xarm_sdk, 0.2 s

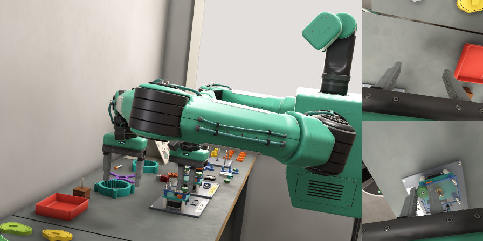R 437 -9 84, 0 0 -100, 99 -14 0, 21. L 578 162 128, 0 0 -100, 100 0 0, 80. Base. Camera 156 1282 493, 23 -96 -15, -96 -25 10
right.set_servo_cartesian([436.7, -9.4, 83.7, -180.0, 0.0, 81.9])
right.set_gripper_position(160)
left.set_servo_cartesian([578.1, 162.1, 127.9, 179.9, -0.2, 89.9])
left.set_gripper_position(619)
base.move(0.0, 0.0, 0.0)

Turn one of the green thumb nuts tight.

right.set_servo_cartesian([435.7, -9.8, 84.0, -180.0, 0.1, 51.7])
right.set_gripper_position(131)
left.set_servo_cartesian([578.0, 162.1, 127.9, 179.9, -0.2, 89.9])
base.move(0.0, -0.1, 0.0)
